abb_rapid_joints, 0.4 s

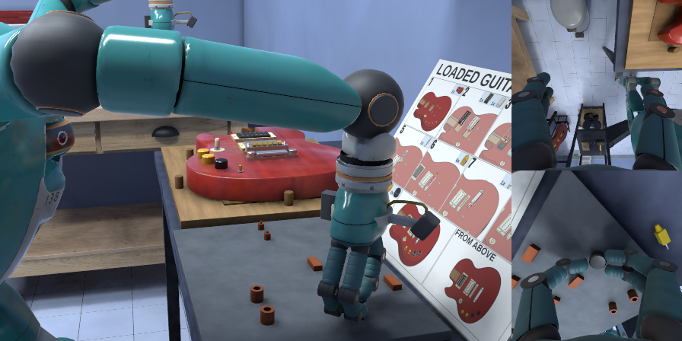R joints 115 87 -98 73 -73 80 -42, 560 -480 864, -1 -1 -100, -62 -78 1, 21, tips 0 -20 129, 12 18 131, -12 18 130. L joints 112 121 -62 121 -63 102 -59, 341 417 1026, 1 0 -100, 0 -100 0, 126, tips 0 75 145, 12 -74 147, -12 -74 147. Torso joints 378. Base. Camera 366 -1059 1209, 13 95 -29, 99 -13 0
T_ROB_R: MoveAbsJ [115.3,86.6,-98.0,73.4,-72.9,79.6,-42.5], vmax, fine, tool0;
T_ROB_R: g_MoveTo 20.8;
T_ROB_R: Set_thumb [0.0,-19.6,129.1];
T_ROB_R: Set_index [11.5,18.3,130.5];
T_ROB_R: Set_middle [-11.5,18.2,130.5];
T_ROB_L: MoveAbsJ [112.1,121.3,-62.2,120.6,-62.5,102.4,-59.3], vmax, fine, tool0;
T_ROB_L: g_MoveTo 126.1;
T_ROB_L: Set_thumb [0.0,75.1,145.4];
T_ROB_L: Set_index [11.5,-74.1,146.5];
T_ROB_L: Set_middle [-11.5,-74.1,146.5];
Set_torso [378.4];
Set_base [0.0,0.0,0.0];

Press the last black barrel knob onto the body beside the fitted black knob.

T_ROB_R: MoveAbsJ [115.3,86.5,-98.0,73.4,-72.8,79.6,-42.5], vmax, fine, tool0;
T_ROB_R: g_MoveTo 10.5;
T_ROB_R: Set_thumb [0.0,-17.2,129.3];
T_ROB_R: Set_index [11.5,12.0,130.6];
T_ROB_R: Set_middle [-11.5,11.9,130.5];
Set_base [0.0,0.1,0.0];
